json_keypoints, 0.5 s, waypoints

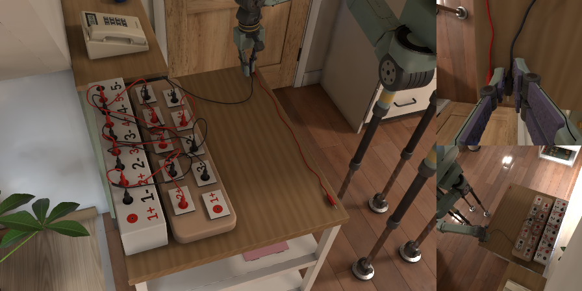R 582 -275 45, -7 4 -100, 99 9 -7, 11. Base. Camera 1041 749 920, -23 -62 -75, -95 30 4
{"arm": {"points": [590.0, -279.8, 164.5, 566.2, -276.5, 45.9, 596.8, -273.9, 43.8]}, "base": [0.0, 0.0, 0.000]}

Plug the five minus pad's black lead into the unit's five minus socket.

{"arm": {"points": [709.4, -298.7, 236.0, 677.4, -229.0, 143.2, 697.1, -230.4, 137.6]}, "base": [0.1, 0.0, 0.000]}
